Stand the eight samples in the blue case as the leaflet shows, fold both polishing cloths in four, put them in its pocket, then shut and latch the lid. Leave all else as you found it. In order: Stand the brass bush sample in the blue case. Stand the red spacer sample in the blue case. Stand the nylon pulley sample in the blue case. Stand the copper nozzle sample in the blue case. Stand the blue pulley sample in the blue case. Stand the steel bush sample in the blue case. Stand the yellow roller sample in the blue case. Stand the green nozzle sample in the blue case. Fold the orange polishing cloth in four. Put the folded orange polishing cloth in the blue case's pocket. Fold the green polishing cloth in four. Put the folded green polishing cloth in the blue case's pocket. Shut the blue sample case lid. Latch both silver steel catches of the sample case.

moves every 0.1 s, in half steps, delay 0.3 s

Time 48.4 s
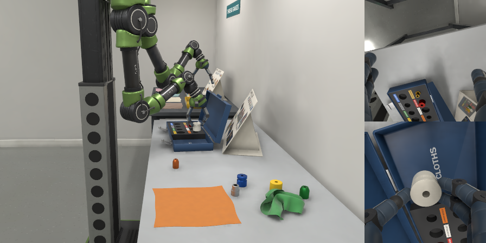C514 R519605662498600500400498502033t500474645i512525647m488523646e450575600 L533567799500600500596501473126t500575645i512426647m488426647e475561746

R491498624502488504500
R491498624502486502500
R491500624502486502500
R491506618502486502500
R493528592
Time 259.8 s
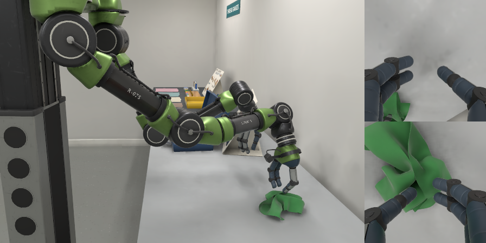C514 R583618499492599515455483588025t500478645i512520647m488520647e500560471 L567604556500600500575500566033t500526646i512475647m488476647e476585550

R502492490530500514500
R502492490528500514500
R502492490524500512500
R502494492520500510500
hold
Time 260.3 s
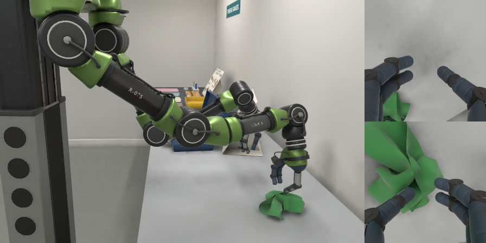C514 R584616498482592535458461582026t500478645i512521647m488521647e504558465 L567604556500600500575500566033t500526646i512475647m488476647e476585550

hold
hold
hold
hold
R498502498
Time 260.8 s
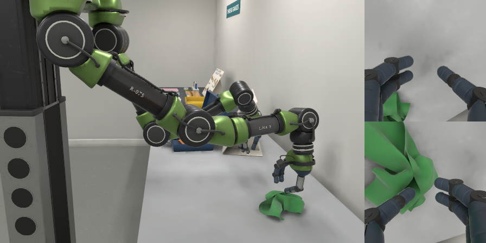C514 R584615498477587544460450577026t500478645i512521647m488521647e506556463 L567604556500600500575500566033t500526646i512475647m488476647e476585550

R498506498
R498512500
R498516500
R498520502
R498520504
R494520506
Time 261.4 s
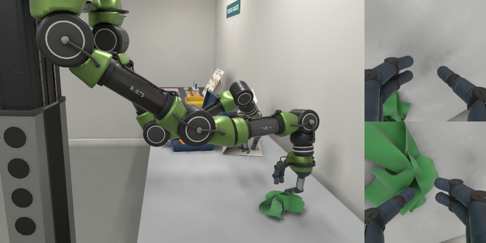C514 R584617498477587544460450577026t500478645i512521647m488521647e506556463 L567604556500600500575500566033t500526646i512475647m488476647e476585550

R494520508
R492518510
R490516510
R490512510
R490508510
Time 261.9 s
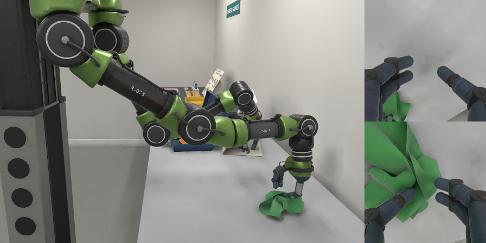C514 R584622499477587544460450577026t500478645i512521647m488521647e506555464 L567604556500600500575500566033t500526646i512475647m488476647e476585550

hold
hold
hold
hold
hold
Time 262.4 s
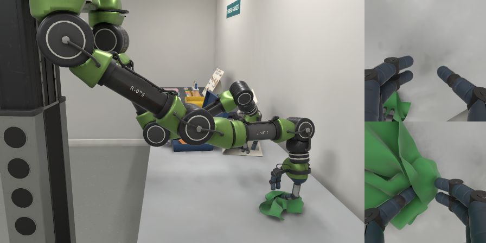C514 R583624501477587544460450577026t500478645i512521647m488521647e506556465 L567604556500600500575500566033t500526646i512475647m488476647e476585550

hold
R496498498
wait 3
Rt500505500i500495500m500495500
hold
Ri500495500m500495500
Rt500505500i500495500m500495500
Rt500505500i500495500m500495500
Ri500495500m500495500
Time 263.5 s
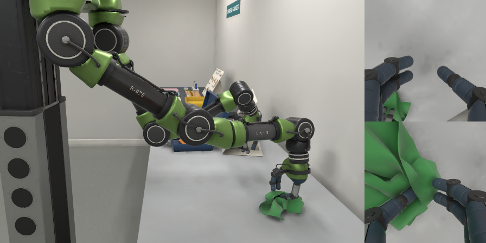C514 R583624501477587544460450577018t500482645i512517647m488517647e506556465 L567604556500600500575500566033t500526646i512475647m488476647e476585550

Rt500505500i500495500m500494500
Rt500505500i500495500m500494500
Rt500505500i500495500m500494500
Rt500505500i500495500m500494500
Rt500505500i500495500m500494500
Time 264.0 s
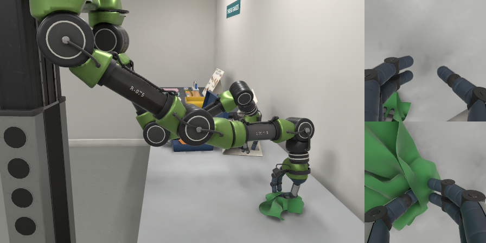C514 R583624501477587544460450577004t500489645i512510647m488510647e506556465 L567604556500600500575500566033t500526646i512475647m488476647e476585550

Rt500505500i500494500m500494500
Rt500505500i500494500m500495499
Rt500505498i500496498m500494498
Rt500514493i500489494m500487494
Rt500522488i500483491m500481491
Rt500523486i500481490m500479489
hold
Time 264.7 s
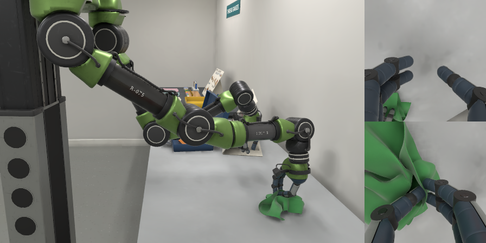C514 R583624501477587544460450577000t500494646i512504647m488504648e506556465 L567604556500600500575500566033t500526646i512475647m488476647e476585550

hold
R496492498t500521488
R494486498498498500500
R490476500494496496500
R488466500490494494500
R482456500488492492500
R480448496486490492500
